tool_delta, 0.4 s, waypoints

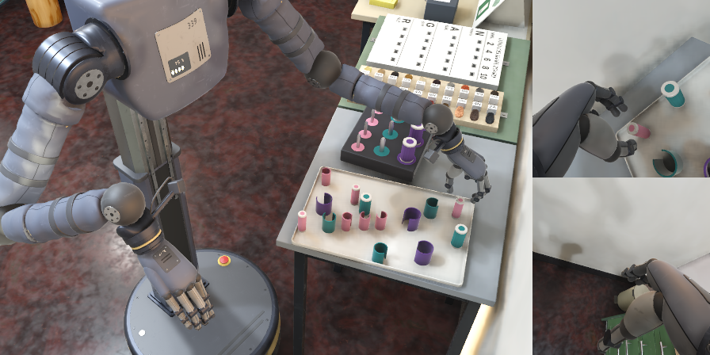R -174 952 617, 0 100 0, 74 0 -67, 96, tips 15 -12 123, 21 106 124, 4 106 125, -13 107 122, -28 104 102. L 467 1138 1033, 0 100 0, -89 0 45, 45, tips 15 -16 125, 24 -76 125, 7 -76 125, -10 -41 66, -21 -40 59. Base. Camera 1234, -2 72 69, 100 3 0

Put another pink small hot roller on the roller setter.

R500500500 L500500516500500500489t500494500i500505500m500505500l500500500 B500500500
